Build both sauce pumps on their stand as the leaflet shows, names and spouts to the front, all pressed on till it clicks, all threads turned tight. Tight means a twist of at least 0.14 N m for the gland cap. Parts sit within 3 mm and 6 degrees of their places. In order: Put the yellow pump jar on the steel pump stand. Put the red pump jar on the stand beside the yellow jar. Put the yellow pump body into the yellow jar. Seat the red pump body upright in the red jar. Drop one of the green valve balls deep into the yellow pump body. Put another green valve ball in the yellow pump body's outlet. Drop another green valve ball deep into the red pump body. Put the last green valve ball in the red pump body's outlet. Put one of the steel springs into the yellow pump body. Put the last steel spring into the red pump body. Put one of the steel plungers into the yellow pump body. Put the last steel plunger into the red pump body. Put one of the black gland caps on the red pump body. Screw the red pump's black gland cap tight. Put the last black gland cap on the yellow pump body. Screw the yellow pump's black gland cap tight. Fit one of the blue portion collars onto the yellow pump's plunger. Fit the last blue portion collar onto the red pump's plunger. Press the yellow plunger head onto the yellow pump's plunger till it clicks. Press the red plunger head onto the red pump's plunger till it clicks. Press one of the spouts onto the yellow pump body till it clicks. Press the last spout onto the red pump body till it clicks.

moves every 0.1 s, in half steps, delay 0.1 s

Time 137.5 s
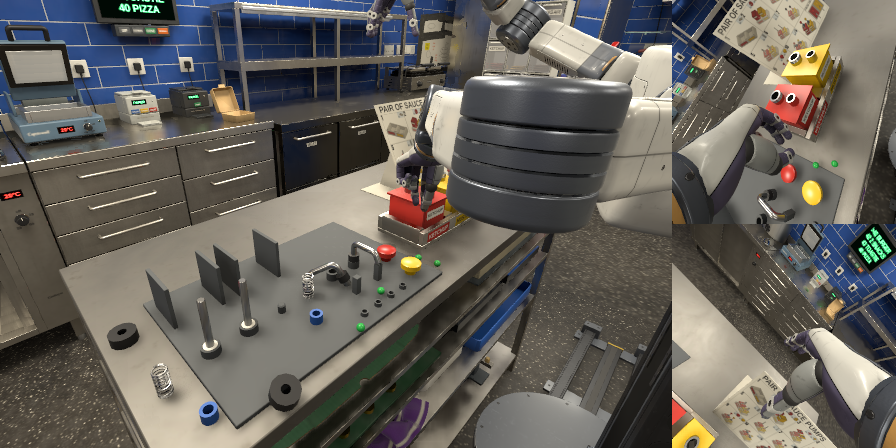C527 R534492499500600500414500552096t515488623i521606624m504606625r487607622l472604602e619490513 L543572417500600500510500401016t515467623i524435625m506435624r490460565l478461559e532515312

L499578488500486500500t500502500i500499500
L499558496
L500530500
hold
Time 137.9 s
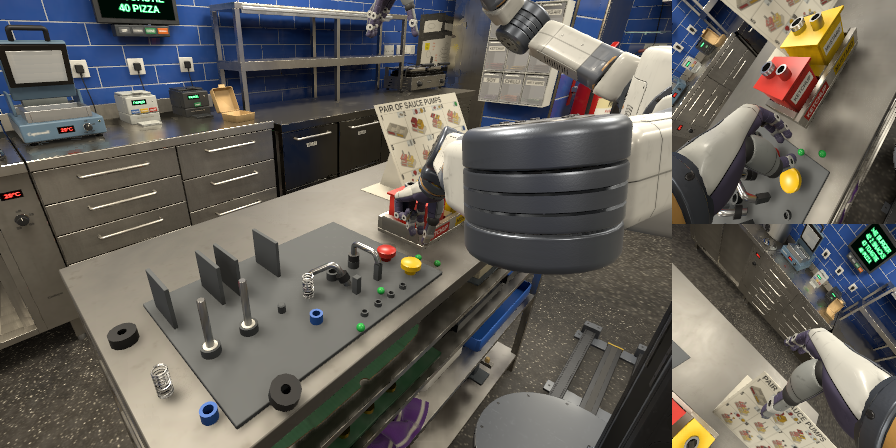C527 R534492499500600500414500552096t515488623i521606624m504606625r487607622l472604602e619490513 L542587414500600500524500403025t515473624i524433625m506433625r490460566l478461560e533521310

L500500500
hold
hold
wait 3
L499522498500498500500
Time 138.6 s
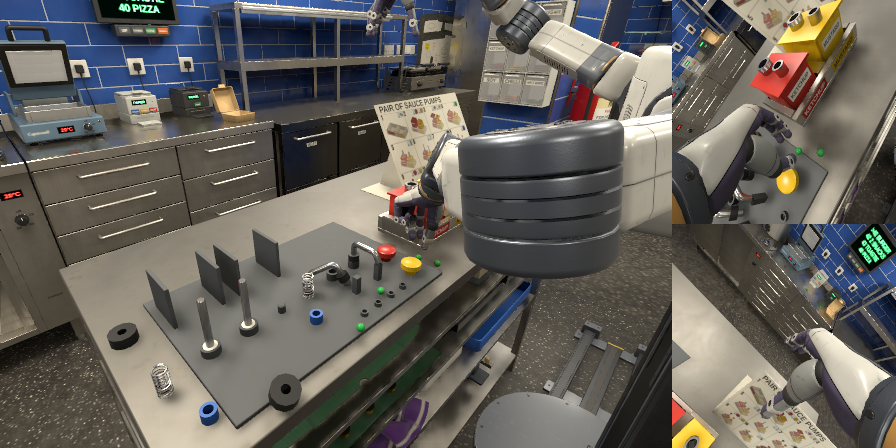C527 R534492499500600500414500552096t515488623i521606624m504606625r487607622l472604602e619490513 L542588413500600500523500403025t515473624i524433625m506433625r490460566l478461560e533522310

L499542498
L499552498
L498546501
L500530500
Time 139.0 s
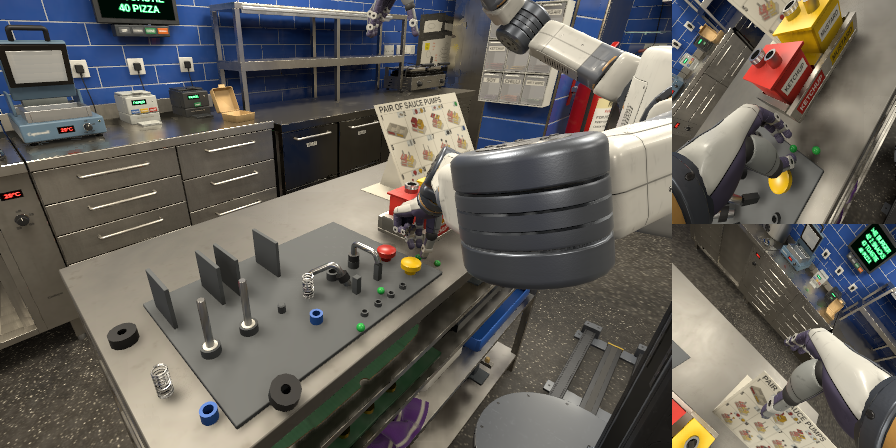C527 R534492499500600500414500552096t515488623i521606624m504606625r487607622l472604602e619490513 L542595413500600500524500403025t515473624i524433625m506433625r490460566l478461560e533525311

hold
Lt500495500i500504500m500505500
hold
Li500505500m500505500
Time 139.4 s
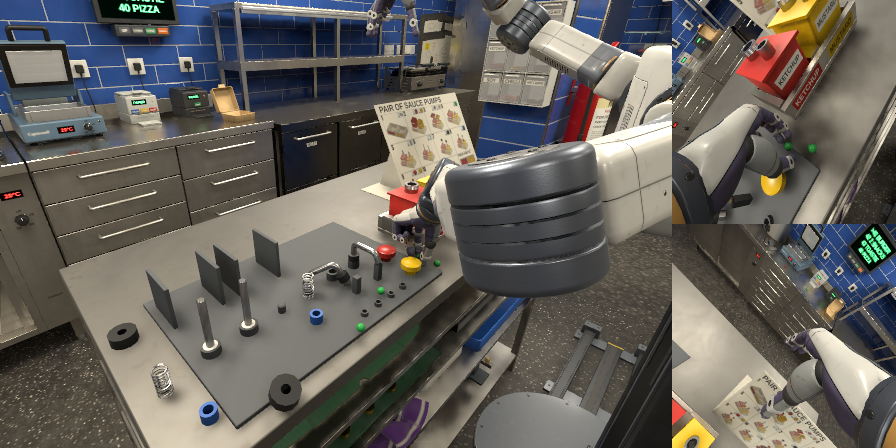C527 R534492499500600500414500552096t515488623i521606624m504606625r487607622l472604602e619490513 L542598413500600500524500403023t514473624i524434625m506434625r490460566l478461560e532526311

Lt501495500i500505500m500505500
Lt501495500i500505500m500505500
Lt501495500i500505500m500505500
L498504501500500500500t501494500i500505500m500505500
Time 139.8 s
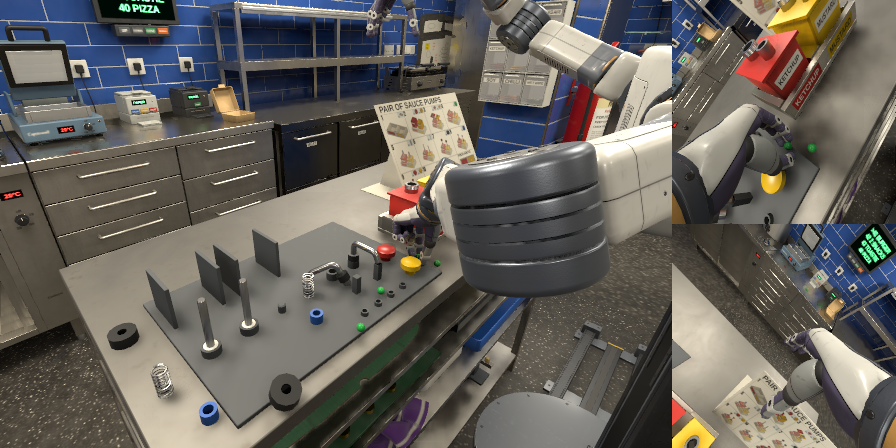C527 R534492499500600500414500552096t515488623i521606624m504606625r487607622l472604602e619490513 L542598413500600500524500403014t514470625i524441625m506441625r490460566l478461560e532526311

Lt501494500i500505500m500505500
Lm500505500
Lt501494498i499502499m500501499
Lt501489496i498504498m500502498r500500498l500500498
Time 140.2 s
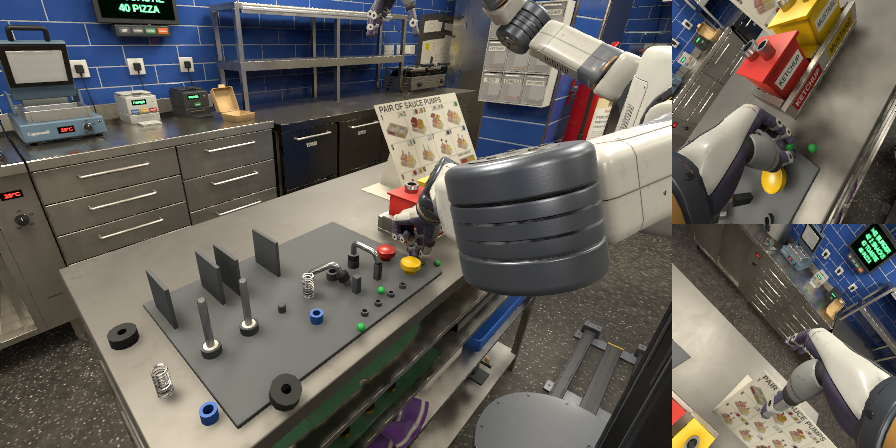C527 R534492499500600500414500552096t515488623i521606624m504606625r487607622l472604602e619490513 L542598413500600500524500403007t515467625i524445626m506446626r490460566l478461560e532526311

Lt501484494i498506497m500504496r500500497l501500497
Lt501486495
Lt501486496i499508497m499506497r500500497l501499497
Lm499506498r500500497
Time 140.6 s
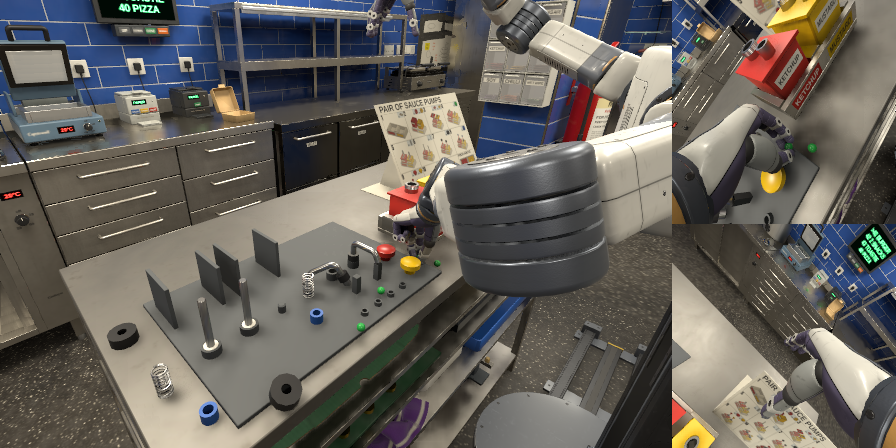C527 R534492499500600500414500552096t515488623i521606624m504606625r487607622l472604602e619490513 L542598413500600500524500403005t515465624i524444625m507446624r490460563l479461557e532526311

Ll500500498
Lm500504498r500500497l500500498
hold
Li497508497r500499497l500499498
